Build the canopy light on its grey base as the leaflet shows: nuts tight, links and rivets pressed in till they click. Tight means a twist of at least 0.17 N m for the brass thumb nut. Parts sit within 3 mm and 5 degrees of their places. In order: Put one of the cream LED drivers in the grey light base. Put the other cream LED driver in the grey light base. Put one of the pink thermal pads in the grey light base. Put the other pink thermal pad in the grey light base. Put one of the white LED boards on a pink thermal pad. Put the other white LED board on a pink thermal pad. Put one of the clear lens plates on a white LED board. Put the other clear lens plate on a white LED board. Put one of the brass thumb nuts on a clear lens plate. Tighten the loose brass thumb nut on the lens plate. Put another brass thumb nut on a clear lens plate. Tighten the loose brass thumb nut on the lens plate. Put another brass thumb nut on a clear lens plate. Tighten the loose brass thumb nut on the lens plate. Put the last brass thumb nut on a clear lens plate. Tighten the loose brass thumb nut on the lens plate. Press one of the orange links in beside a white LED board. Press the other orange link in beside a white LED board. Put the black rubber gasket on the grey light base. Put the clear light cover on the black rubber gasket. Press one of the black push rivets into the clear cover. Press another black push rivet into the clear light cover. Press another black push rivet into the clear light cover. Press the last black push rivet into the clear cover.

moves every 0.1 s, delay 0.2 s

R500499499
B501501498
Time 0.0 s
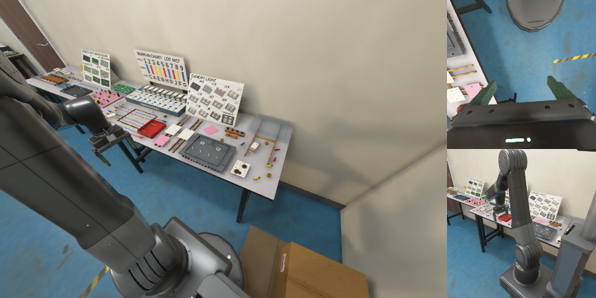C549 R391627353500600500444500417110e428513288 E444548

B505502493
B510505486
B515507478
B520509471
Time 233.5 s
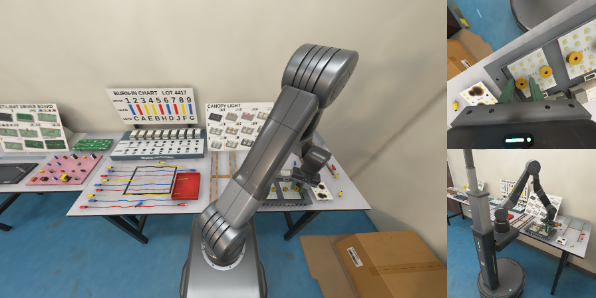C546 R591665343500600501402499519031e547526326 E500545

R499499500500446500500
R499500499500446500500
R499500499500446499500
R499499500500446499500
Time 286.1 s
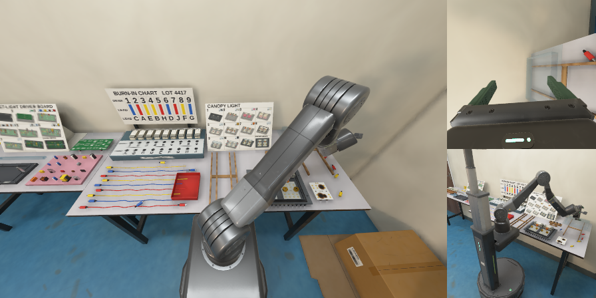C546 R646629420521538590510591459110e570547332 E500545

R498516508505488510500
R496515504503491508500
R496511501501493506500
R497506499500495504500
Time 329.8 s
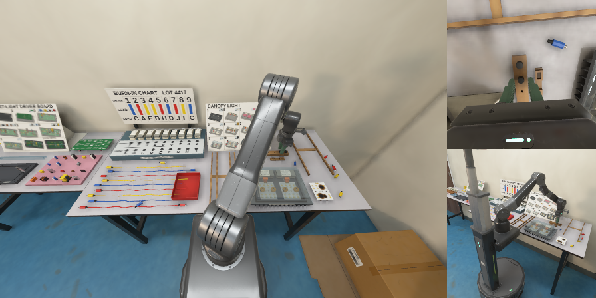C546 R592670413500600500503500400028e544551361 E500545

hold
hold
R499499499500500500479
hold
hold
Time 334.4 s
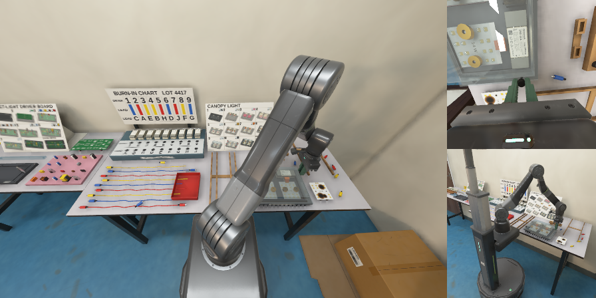C546 R604662366500600500501500600014e551533335 E500545

R499507500
hold
hold
hold
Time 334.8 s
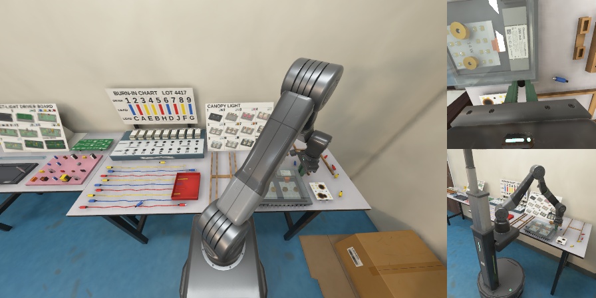C546 R604665366500600500500500600014e552535337 E500545

R499503499
R499507499
R499509499
R499508499
R499508499
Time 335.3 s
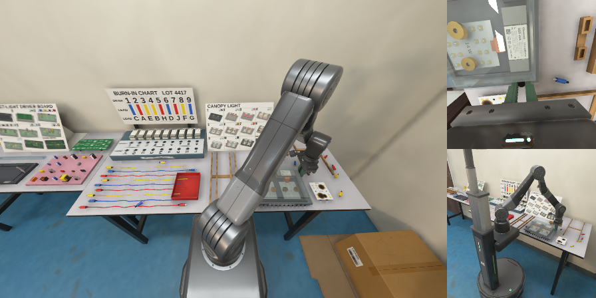C546 R604666366500600500500500600014e553536338 E500545

hold
hold
R499503499
R499498499
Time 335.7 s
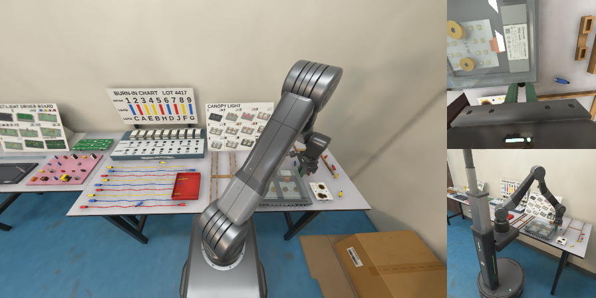C546 R604667367500600500500500600014e553536338 E500545

R499497499
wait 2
R499498499
R499499499500499500514
hold
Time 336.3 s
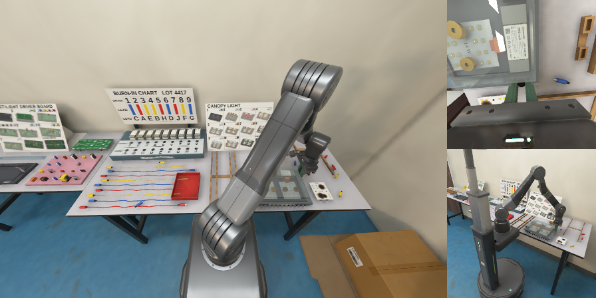C546 R603666366500600500500500600014e552536337 E500545

hold
hold
hold
hold
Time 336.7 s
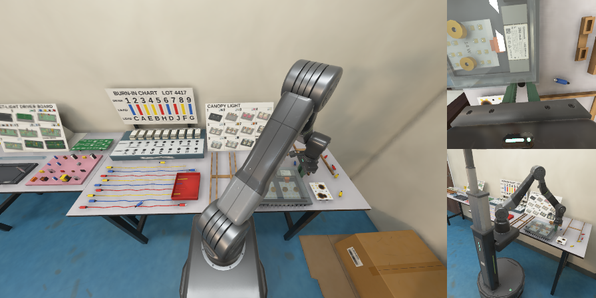C546 R604666366500600500500500600028e552536338 E500545

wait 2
R499488499
R499476500
R499465505
R498461514
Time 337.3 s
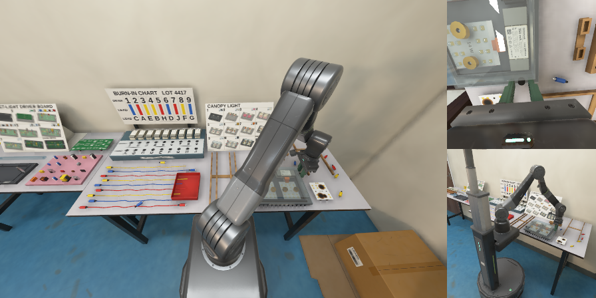C546 R604661366500600500500500600028e550533335 E500545

R496472532
R495488546
R496498542500499500500
R497499531
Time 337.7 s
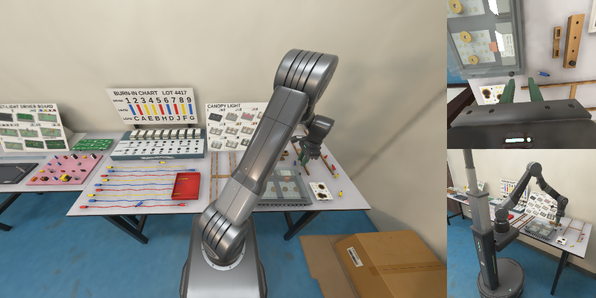C546 R602650382500600500499500600028e545532337 E500545

R497499521
R497499516
R497501524
R496504536500499500500
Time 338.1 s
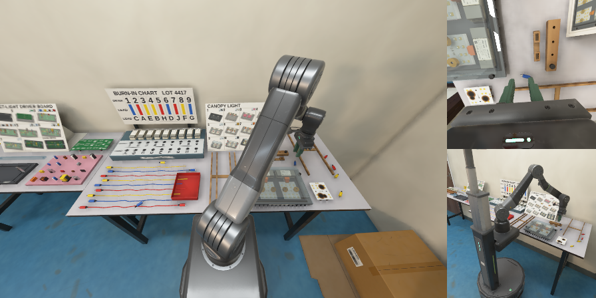C546 R601650391500600500499500600028e545535343 E500545

R495512541
R496518539501499500503
R497521526
R498519511
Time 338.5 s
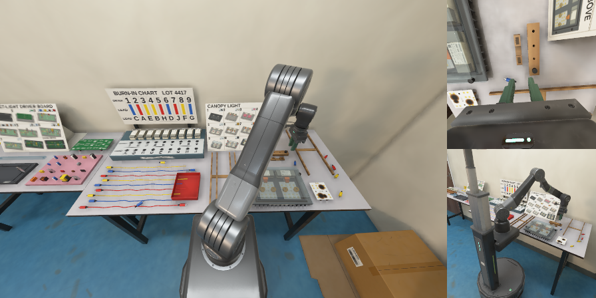C546 R600655408500600500497500600028e545544353 E500545

R499511502
hold
hold
hold
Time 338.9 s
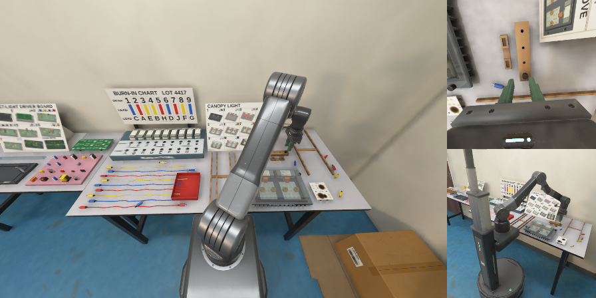C546 R600661411500600500497500600031e546548357 E500545

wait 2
R500506502
R501514505
R502519506
R502518504
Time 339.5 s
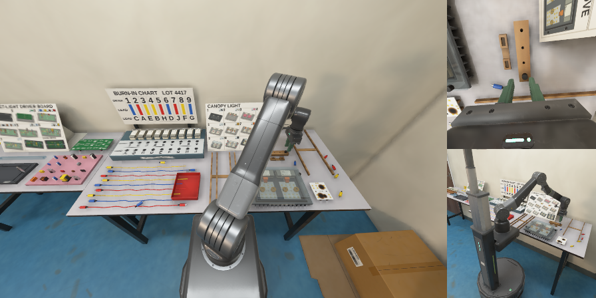C546 R600664412500600500497500600031e547551358 E500545

R500516501
R500512500
R499506500
hold
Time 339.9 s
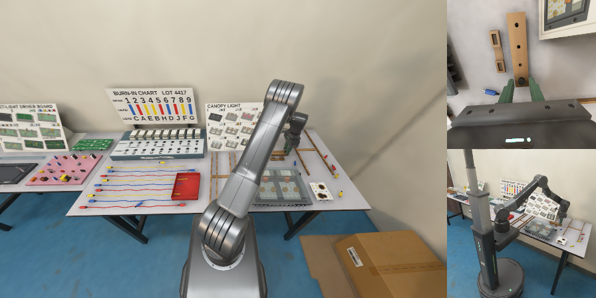C546 R601671413500600500497500600031e549556361 E500545

hold
R499499499500500500476
hold
hold
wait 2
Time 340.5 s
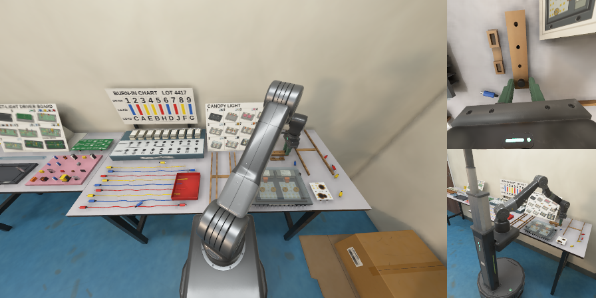C546 R601672414500600500497500600031e549556362 E500545

hold
hold
hold
R500488499
R500475497
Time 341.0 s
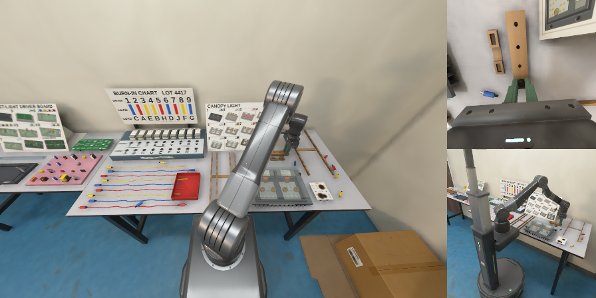C546 R601672413500600500497500600014e549556361 E500545

R499461491
R499454481
R500457467
R501467454
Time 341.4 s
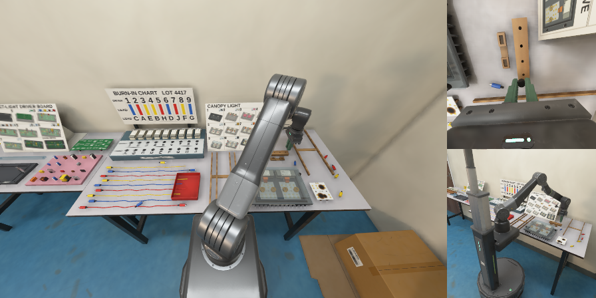C546 R601657409500600501497499600014e546546355 E500545

R501478446499501500500
R501487442
R501494441
R501498441500501500500
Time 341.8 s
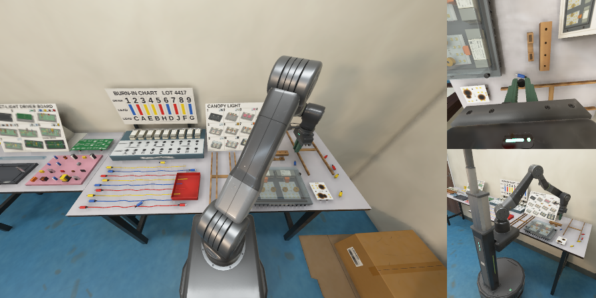C546 R602646387500600500498500600014e544532340 E500545

R501499441
R501500442
R501502446
R501504449
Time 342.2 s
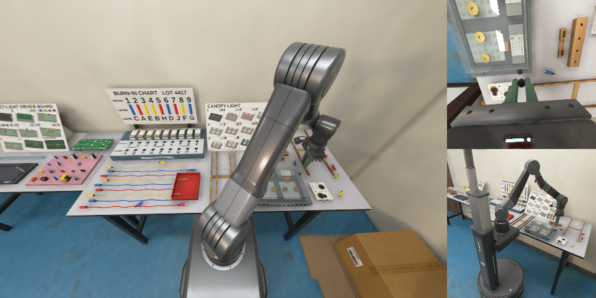C546 R603646361500600501499499600014e544525326 E500545

R500507453499501500500
R500512459
R500519472
R500525484
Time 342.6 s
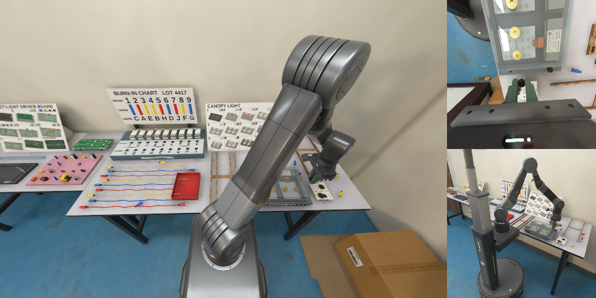C546 R603651339500600501500499600014e545522318 E500545

R500525494
R499521498
R499511500
R499503500
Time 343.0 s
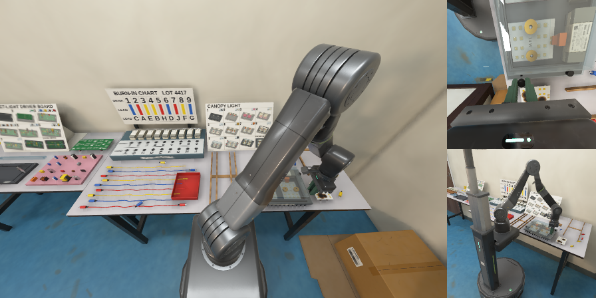C546 R603660336499600500500500600014e552526320 E500545

hold
hold
R499502500
R499505500
R499507500
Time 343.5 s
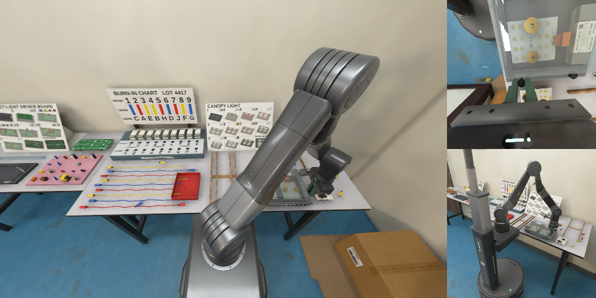C546 R603661336500600500500500600014e553527321 E500545

R499507500
hold
hold
hold
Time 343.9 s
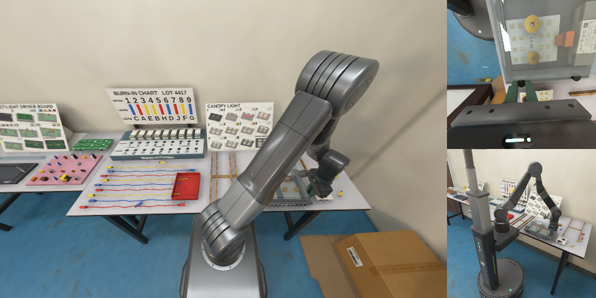C546 R603665336500600500500500600014e554529322 E500545

R500503499
R500507499
R499509500
R499508500
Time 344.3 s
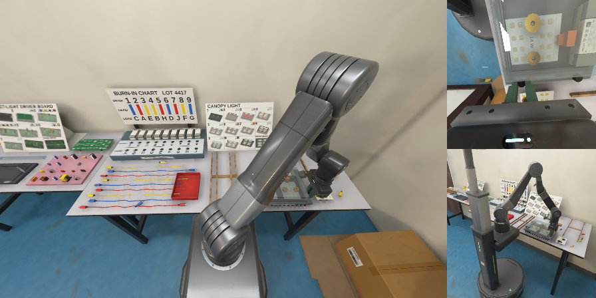C546 R604666336500600500500500600014e555530323 E500545

R499508499
hold
hold
R499503499
